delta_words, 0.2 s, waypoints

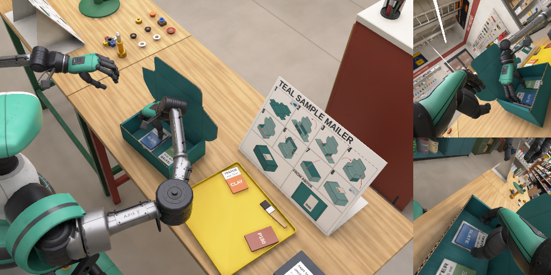R -182 1168 944, -2 100 0, -69 -2 72, 66, tips 15 6 124, 24 87 125, 7 87 125, -10 40 66, -22 39 60. L -316 1013 1015, 57 82 5, -82 57 -6, 37, tips 15 -21 124, 21 -73 125, 4 -73 125, -12 -73 121, -27 -75 109. Base. Camera 2048, 0 79 61, 100 0 0

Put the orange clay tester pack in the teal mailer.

R right 3 up 41 near 5 cw 9 open 3t500499500i500502500m500502500r500500500l500500500 L right 0 open 1t500500500i501499500m500500500r500500500l500500500 B500500500
